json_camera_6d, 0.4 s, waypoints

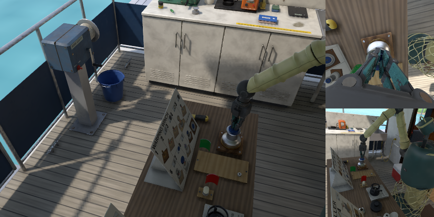R 378 83 1383, -1 74 68, 70 49 -52, 9. Camera 1960, 0 -74 -68
{"arm": {"position": [0.378, 0.083, 1.383], "rotation": [0.713, -0.470, 0.520, 0.701, 0.487, -0.521], "gripper": 0.009}}

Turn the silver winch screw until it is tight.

{"arm": {"position": [0.378, 0.083, 1.383], "rotation": [0.714, -0.469, 0.520, 0.700, 0.487, -0.522], "gripper": 0.019}}
